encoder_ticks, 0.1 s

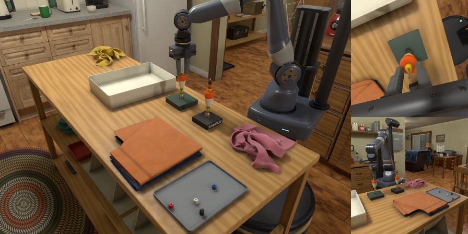R joints 54 27 81 0 73 -124, 321 -362 160, -1 1 -100, -94 35 1, 27. Torso joints 439. Base. Camera 1227 318 621, -67 -53 -52, -62 78 0
2664,2352,2968,2046,2879,638,27,439,0,0,2048

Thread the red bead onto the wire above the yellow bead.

2664,2347,2957,2046,2895,638,27,439,0,0,2048
